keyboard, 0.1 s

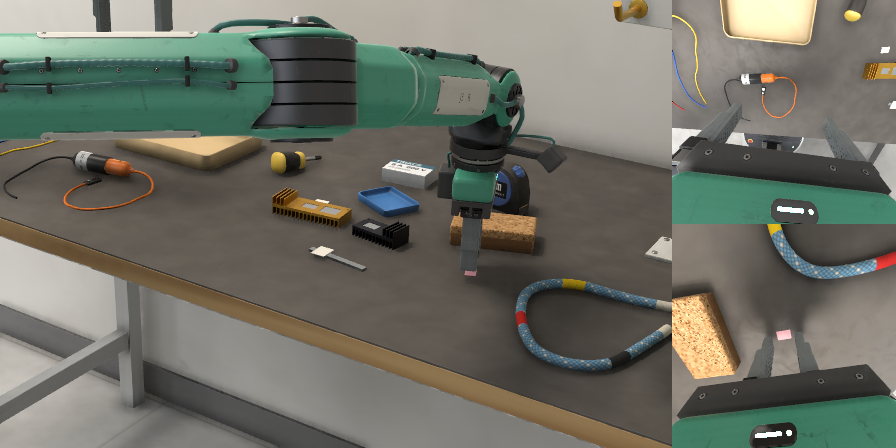R 184 589 1268, 0 100 0, -20 0 -98, 29. L -273 390 1539, 0 100 0, 79 0 -62, 110. Camera 1435, 1 40 92, 100 -3 0

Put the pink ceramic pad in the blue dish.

R> f4
